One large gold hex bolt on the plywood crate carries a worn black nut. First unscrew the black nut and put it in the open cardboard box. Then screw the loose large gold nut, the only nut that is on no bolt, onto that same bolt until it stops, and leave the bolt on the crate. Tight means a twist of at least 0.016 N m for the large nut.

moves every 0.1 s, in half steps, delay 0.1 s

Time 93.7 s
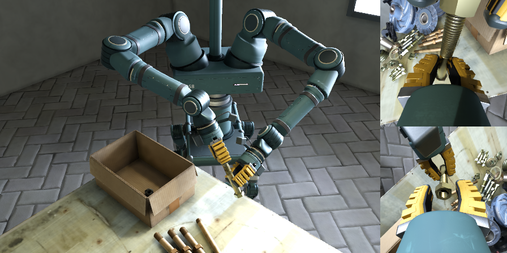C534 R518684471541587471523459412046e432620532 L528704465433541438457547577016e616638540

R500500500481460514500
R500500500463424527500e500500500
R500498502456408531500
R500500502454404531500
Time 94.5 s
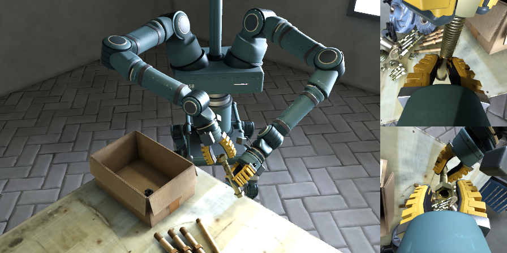C534 R518684471541587471591458501046e432619532 L528704465433541438457547577016e616638541

R500500500454402533500e500500500
R500498500454402533500
R500500500454404533500
R502500500456404533500e500502500
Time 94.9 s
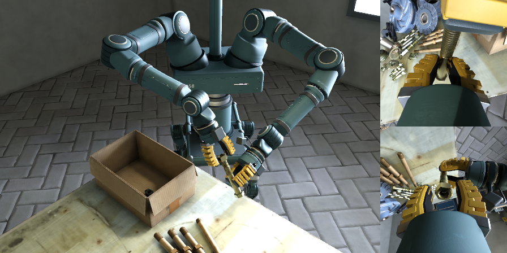C534 R518684471541586470570492571046e432618532 L528704465433541438457547577016e616638541

R500498500456406531500
R498500500454406531500
R500500502454404533500
R502498500454404533500e502502498
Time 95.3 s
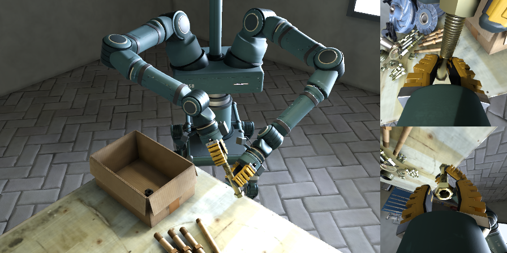C534 R518684471541586470503531595046e432618532 L528704465433541438457547577016e616638541

R500498500454402533500
R498500500456404533500
R500500500454402533500
R502500500459412530500e500502500
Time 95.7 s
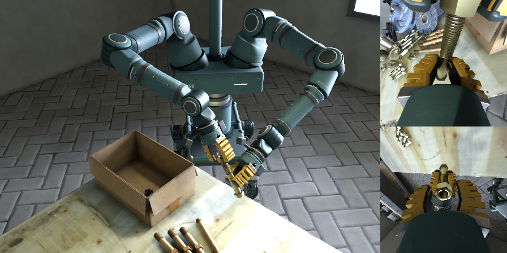C534 R518684471540587470434550556046e433617532 L528704465433541438457547577016e616638541

R500500500475446519500
R500500500490480506500
hold
R500500502500500500500
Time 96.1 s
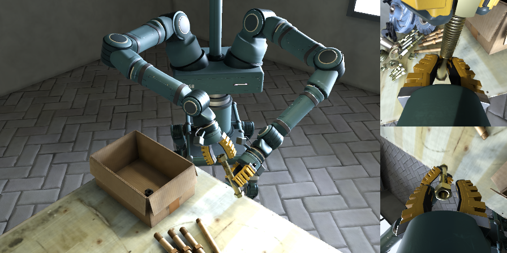C534 R518684471541586470412546512046e433618532 L528704465433541438457547577016e616638541

R500500502500500500476
hold
hold
hold
hold
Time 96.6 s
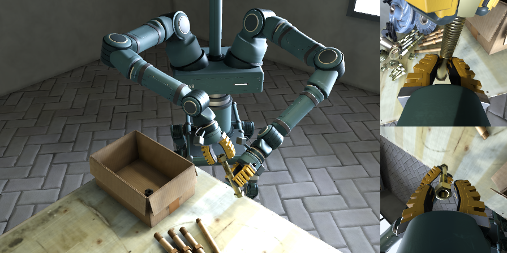C534 R518684471541586470412546512030e432618532 L528704465433541438457547577016e616638541

hold
R500500500502506498500
R500500500519540488500
R500500500536576475500
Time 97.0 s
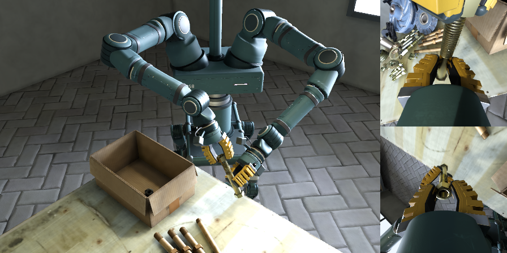C534 R518684471541586470412546514028e432617532 L528704465433541438457547577016e616638541

R500500500544594469500e500502500
R500500500546596467500
R500500500544596467500
R500500500544592469500e498506500
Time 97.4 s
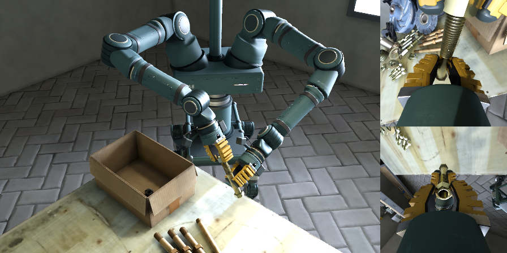C534 R518684471540587471452547574028e433618532 L528704465433541438457547577016e616638540

R502500500532568476500
R500500500522546484500
R500502500517534489500
R500500500515532489500
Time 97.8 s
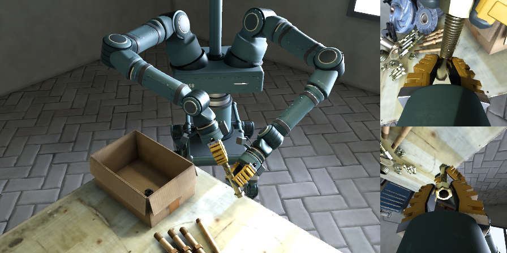C534 R518684471541587470506530595028e432618532 L528704465433541438457547577016e616638541

R500500500515532489500
R500500500517536487500
R500500500527558481500
R500500500539582472500e500504500
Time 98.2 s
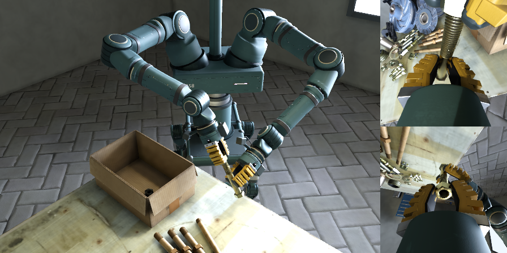C534 R518684471541587471532517593028e433618532 L528704465433541438457547577016e616638541

R500500500544594469500
R500500500546598467500e500506500
R502500500544594469500
R500502500544594469500e498510500
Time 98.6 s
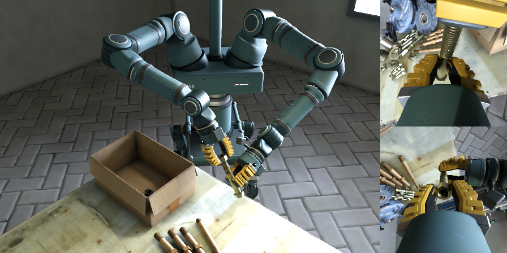C534 R518684471540587470583479551028e432618532 L528704465433541438457547577016e616638540

R500500500546596467500
R500500500546596467500
R500502500546596467500
R500500500546596469500e500504500
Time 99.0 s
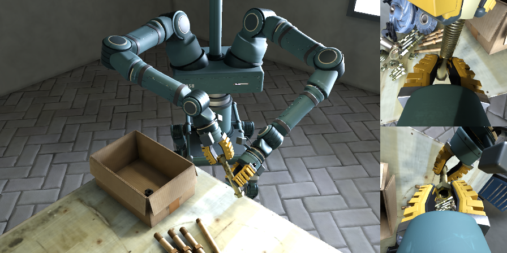C534 R518684471541587471584452476028e432619532 L528704465433541438457547577016e616638541

R500500500546596469500
R500500500541590470518
R502500500527558481500e500504500
hold
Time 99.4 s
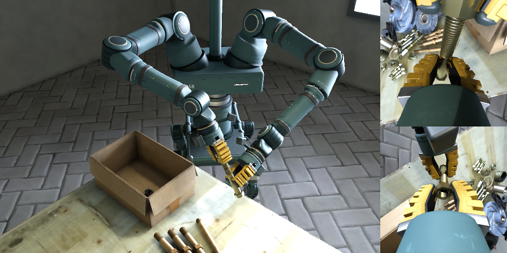C534 R518684471540587471533456416028e432620532 L528704465433541438457547577016e616638540

hold
R500498500
hold
R500500500496494501500
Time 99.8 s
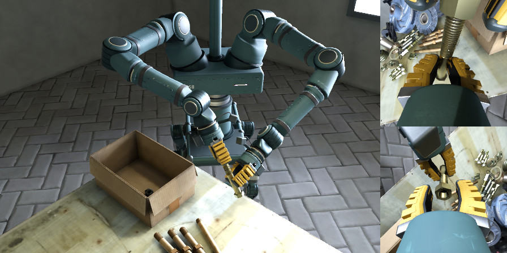C534 R519684471540587471524459412046e432620532 L528704465433541438457547577016e616638540

R500500500481460512500
R500500500464424525500
R500500500456408531500
R500500502456406533500e500498500
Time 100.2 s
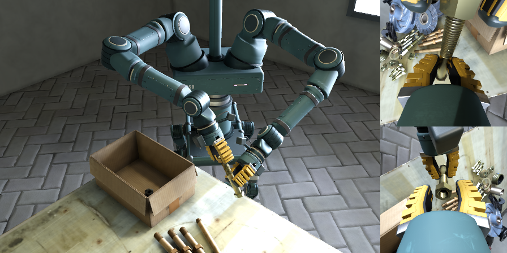C534 R519684471541586470552451430046e432620532 L528704465433541438457547577016e616638540

R500500500454404533500
R500500500454402533500
R500500500456406531500e500500500
R500498500456406531500
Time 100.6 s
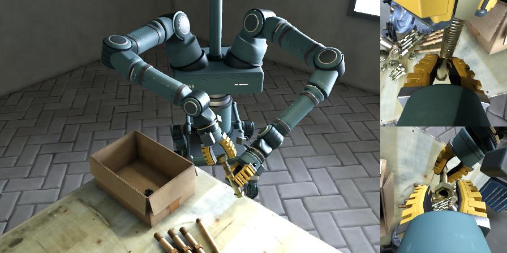C534 R519685471540587470591458501046e433619532 L528704465433541438457547577016e616638540

R500500500456406531500
R500500500454404533500
R500500500454402533500e498500502
R500498502454402533500
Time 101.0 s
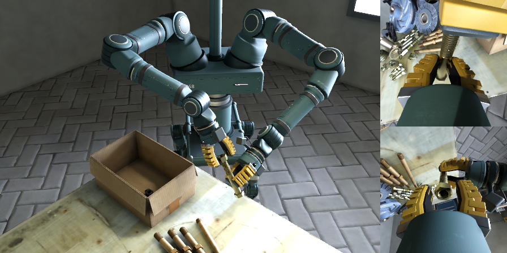C534 R519685471540587470570492571046e433618532 L528704465433541438457547577016e616638540

R500500500454404533500
R500498500454404531500e500498500
R500498500456406531500
R500500500456404533500e500502500
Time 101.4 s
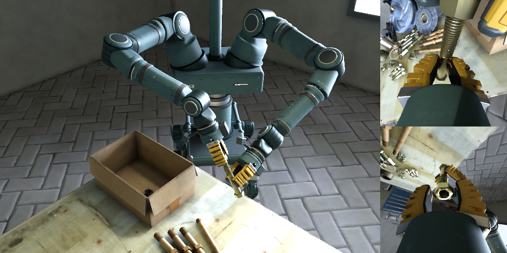C534 R519684471541586470503531595046e433618532 L528704465433541438457547577016e616638540

R500500500454404533500
R500500500454402533500
R500500500456404531500
R500500502459410530500e500502500
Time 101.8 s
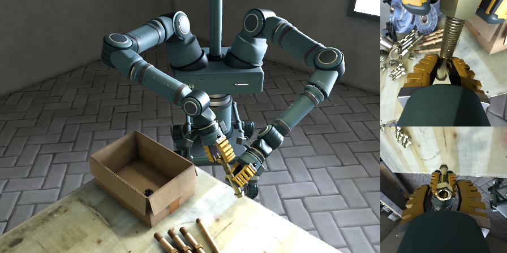C534 R518684471540586470434550556046e433617532 L528704465433541438457547577016e616638541

R500500502473444519500
R500500500490482506500
hold
hold
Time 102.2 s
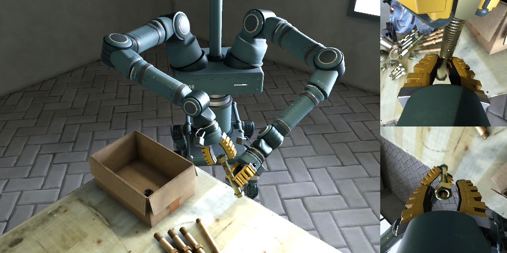C534 R519684471541586470412546512046e433617532 L528704465433541438457547577016e616638540

R500500500500500500476
hold
hold
hold
hold
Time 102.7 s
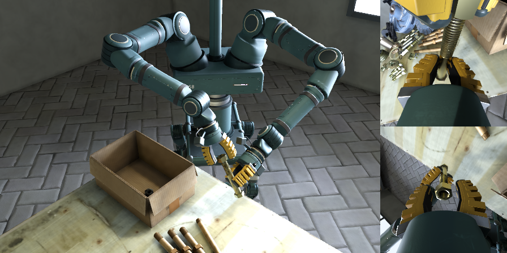C534 R519684471541586470412546512040e433617532 L528704465433541438457547577016e616638540

hold
R500500502505508497500
R500500500519540486500
R500500500536576475500e500502500
